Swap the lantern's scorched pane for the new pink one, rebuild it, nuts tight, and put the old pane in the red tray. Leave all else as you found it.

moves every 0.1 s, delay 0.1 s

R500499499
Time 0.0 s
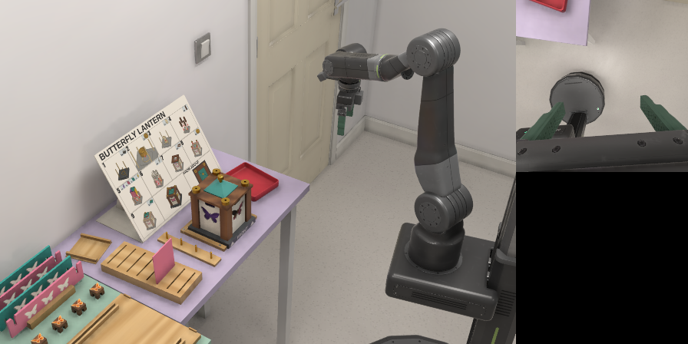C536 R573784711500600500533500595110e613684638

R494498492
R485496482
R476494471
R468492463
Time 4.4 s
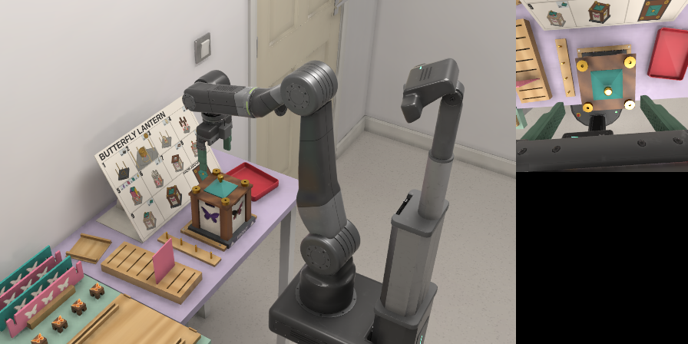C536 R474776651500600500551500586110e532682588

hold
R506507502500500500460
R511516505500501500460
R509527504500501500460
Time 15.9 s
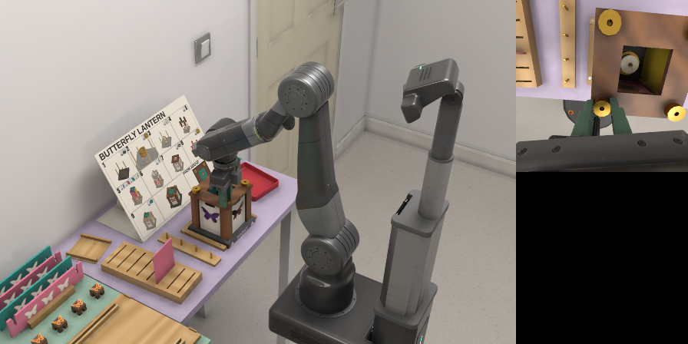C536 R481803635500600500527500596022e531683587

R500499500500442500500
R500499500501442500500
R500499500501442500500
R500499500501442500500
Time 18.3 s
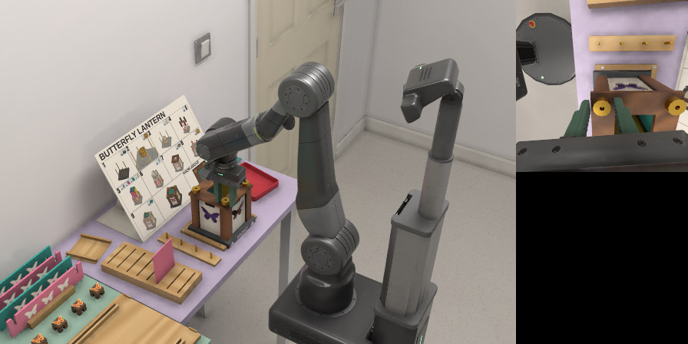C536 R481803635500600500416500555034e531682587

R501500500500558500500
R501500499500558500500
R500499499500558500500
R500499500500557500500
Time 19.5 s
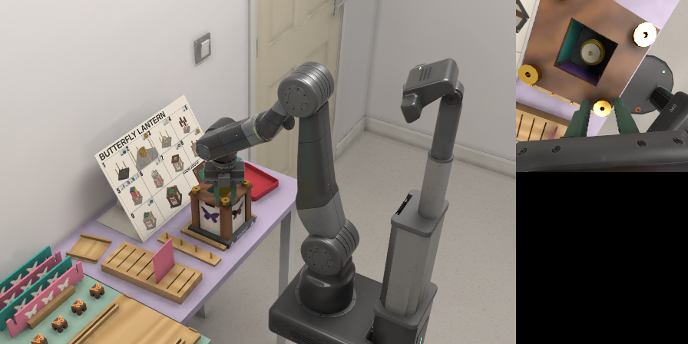C536 R481803635500600500599500490034e531682587

R500500499500557501500
R500500499500558501500
R501499499500558500500
R501499500500558500500
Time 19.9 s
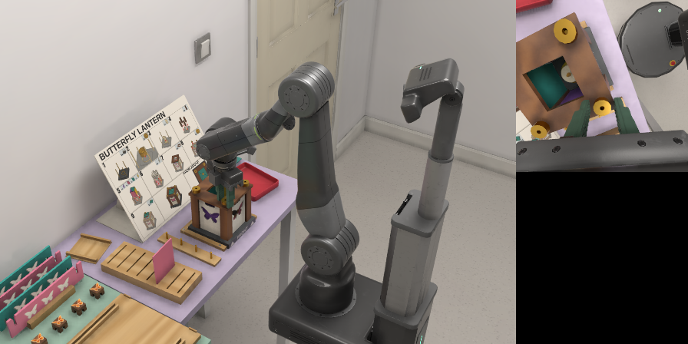C536 R481803635500600500555500417034e531682587

R500500500500558500500
R500500500500554500466
R500500500500533500500
R501499499500511500500
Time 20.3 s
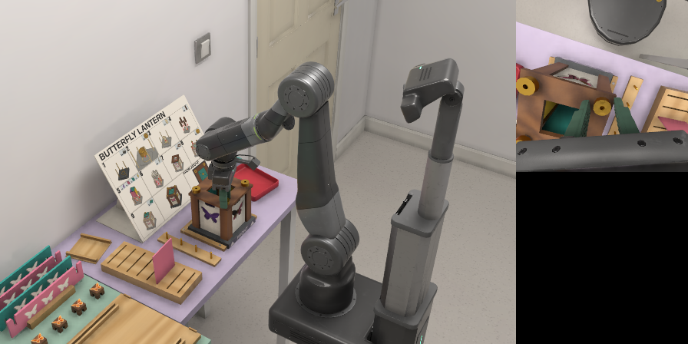C536 R481803635500600500478500403034e531682587

hold
hold
hold
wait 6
R501499499500476500500
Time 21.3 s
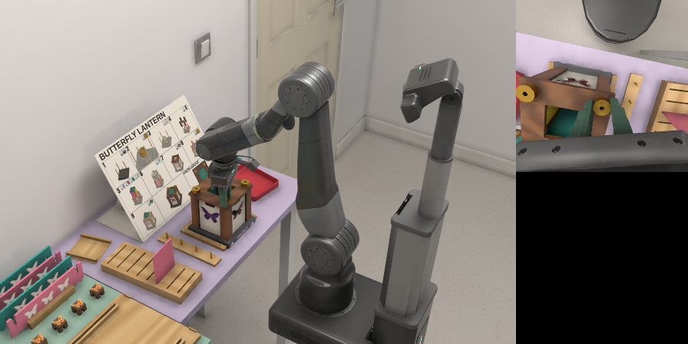C536 R481803635500600500474500403024e531682587

R501499499500451500500
R501499500500443500500
R501499500500442500500
R501499500500442500500
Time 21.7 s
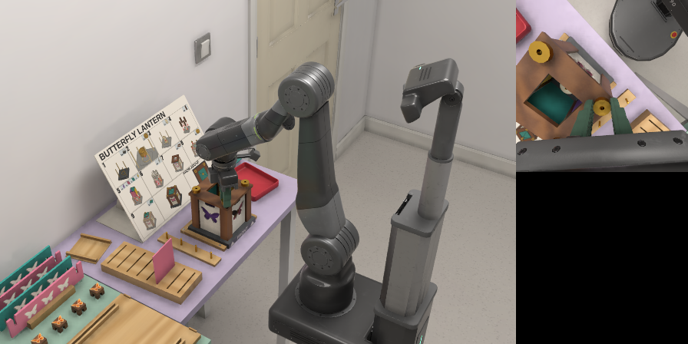C536 R481803635500600500542500409024e531682587

R501499500500442500500
R501499500500442500500
R501499500500442500500
R501499500500442500500
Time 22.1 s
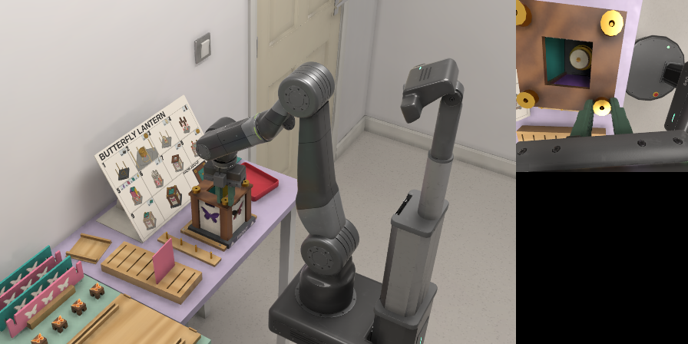C536 R481803635500600500597500475024e531682587

R501499500500442500500
R501499500500442500500
R501499500500442500500
R501499500500443500500
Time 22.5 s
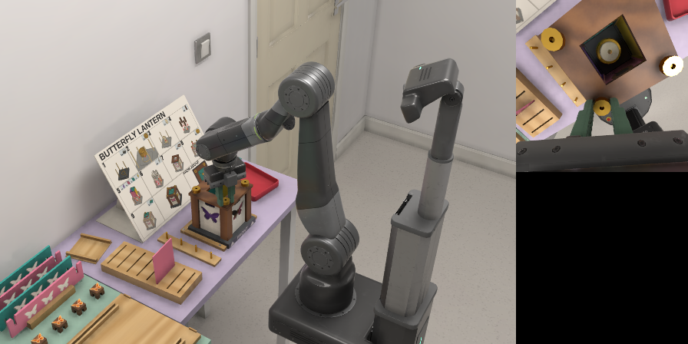C536 R481803635500600500580500560024e531682587

R501499500500443500500
R500499500500442500500
R500499500500442500500
R500499500500442500500
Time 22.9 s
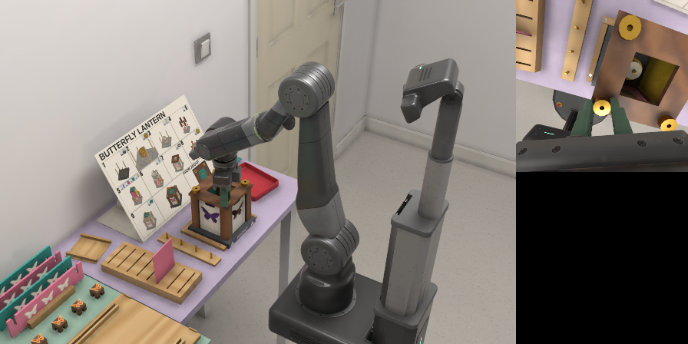C536 R481802635500600500505500600024e531682587

R500499500500442500500
R500499499500442500500
R501499499500442500500
R501499499500442500500
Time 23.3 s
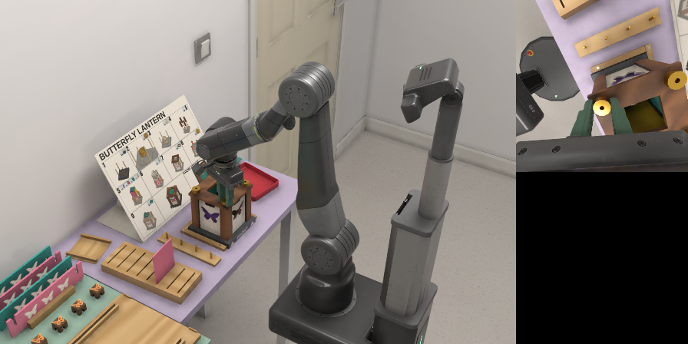C536 R481802635500600500426500567024e531682587

R501499499500442500500
R501499499500442500500
R501499499500442500500
R501499499500442500500
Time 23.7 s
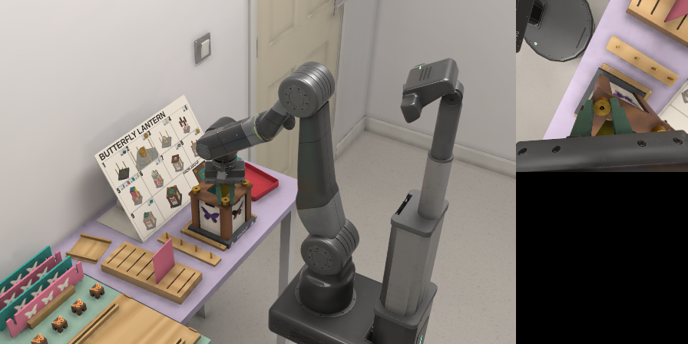C536 R481802635500600500401500485024e531682587

R501499499500447500510
R501499499500467500500
hold
R501499499500498500500
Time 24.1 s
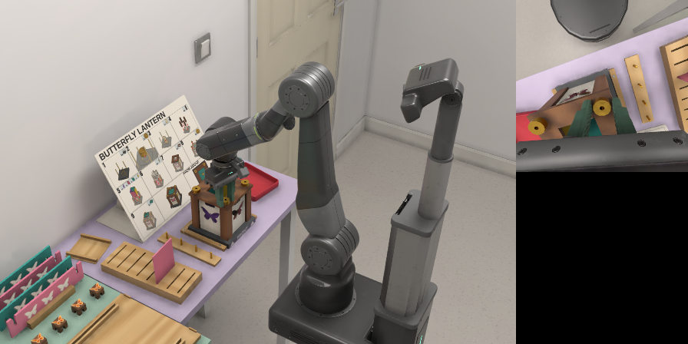C536 R481802635500600500429500430034e531682587

R500499500500504500500
R500500500500525500500
R501500500500547500500
R501500500500556500500
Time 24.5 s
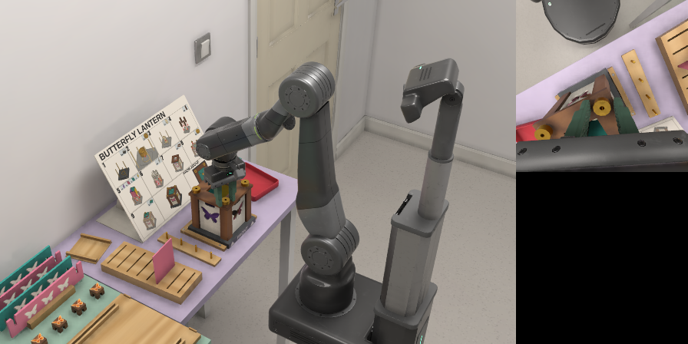C536 R481802635500600500413500450034e531682587

R500499500500557500500
R500500499500558500500
R500500499500558500500
R501500500500558500500
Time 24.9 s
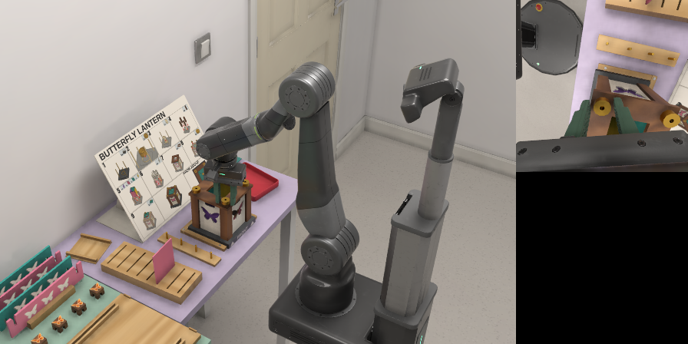C536 R481802635500600500406500535034e531682587

R501499500500558500500
R500499500500558500500
R500500499500558500500
R500500499500558500500
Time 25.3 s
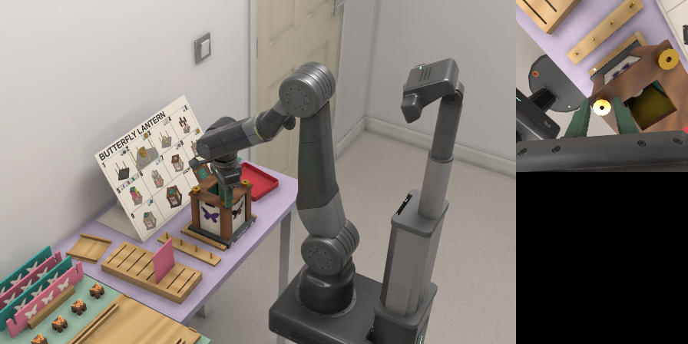C536 R481802635500600500468500595034e531682587

R501500500500557500500
R501500500500557500500
R501500500500558500500
R500500499500558500500
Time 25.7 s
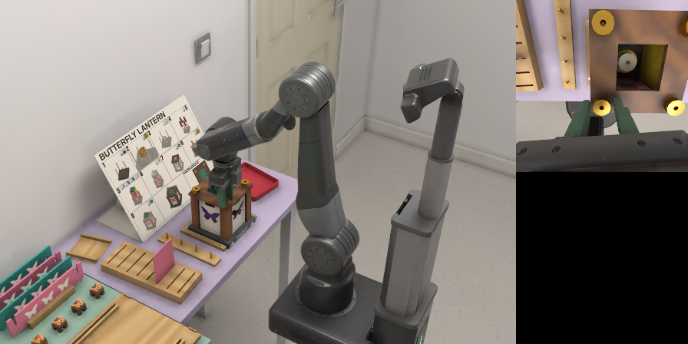C536 R481802635500600500553500585034e531682587

R500500499500558501500
R500499500500558501500
R501499500500558500500
R501500500500558500500
